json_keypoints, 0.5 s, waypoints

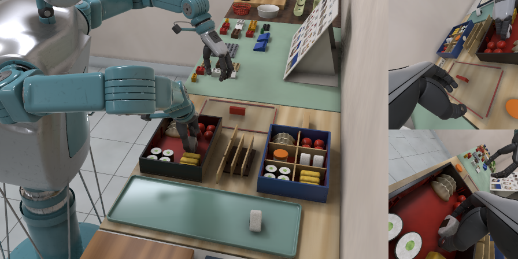R 468 -11 827, 16 -9 -98, 19 98 -6, 33, tips 15 12 125, 15 77 126, 6 44 69. L 529 259 912, 0 0 -100, -77 64 0, 40, tips 15 -20 124, 21 -74 125, 4 -74 125. Base. Camera 550 -1079 1590, -6 83 -55, 100 6 -1
{"right": {"points": [449.1, 0.0, 944.8, 463.0, -37.2, 828.5, 473.3, 14.9, 825.2], "thumb": [14.7, 12.1, 124.5], "index": [15.0, 76.6, 125.5], "middle": [6.2, 44.0, 68.8]}, "left": {"points": [529.3, 259.3, 1031.7, 506.1, 278.1, 911.7, 551.9, 239.7, 911.7], "thumb": [15.2, -19.5, 124.2], "index": [21.0, -74.2, 125.5], "middle": [4.3, -74.3, 125.1]}, "base": [0.0, 0.0, 0.000]}

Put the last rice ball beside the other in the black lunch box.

{"right": {"points": [449.2, 1.0, 952.9, 463.0, -36.7, 836.7, 473.4, 16.1, 833.3], "thumb": [14.6, 13.0, 124.5], "index": [15.0, 80.2, 125.5], "middle": [6.2, 44.0, 73.8]}, "left": {"points": [529.2, 259.5, 1031.8, 505.9, 278.3, 911.8, 551.7, 239.9, 911.8], "thumb": [15.3, -18.5, 124.3], "index": [21.0, -74.1, 125.5], "middle": [4.2, -73.7, 125.0]}, "base": [-0.1, -0.1, 0.000]}
